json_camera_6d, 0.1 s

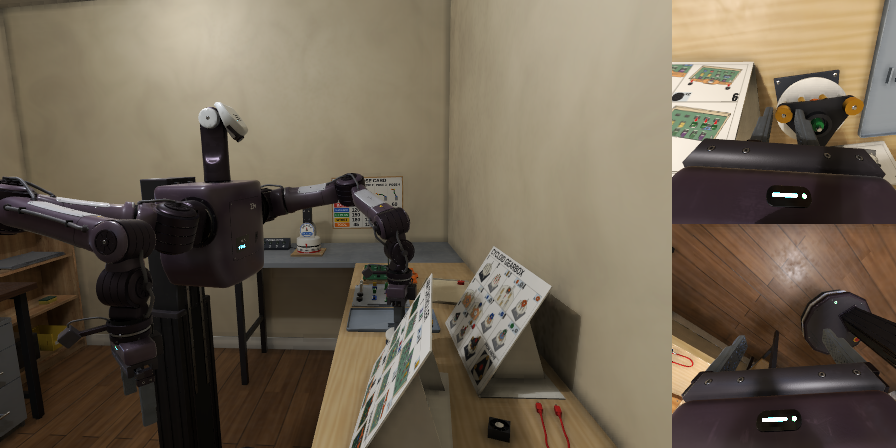R -343 308 698, 3 99 16, -65 -10 75, 110. L 174 275 1096, 3 99 15, 32 -15 93, 31. Base. Camera 545, -3 -99 -15
{"right": {"position": [-0.343, 0.308, 0.698], "rotation": [-0.759, 0.126, -0.639, -0.651, -0.097, 0.753], "gripper": 0.110}, "left": {"position": [0.174, 0.275, 1.096], "rotation": [-0.946, -0.018, 0.323, 0.322, -0.153, 0.934], "gripper": 0.031}, "base": [0.000, 0.000, 0.000]}

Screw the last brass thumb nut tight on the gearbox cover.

{"right": {"position": [-0.343, 0.308, 0.698], "rotation": [-0.759, 0.125, -0.639, -0.651, -0.097, 0.753], "gripper": 0.110}, "left": {"position": [0.174, 0.274, 1.096], "rotation": [-0.949, -0.017, 0.316, 0.315, -0.152, 0.937], "gripper": 0.000}, "base": [0.000, 0.000, 0.000]}
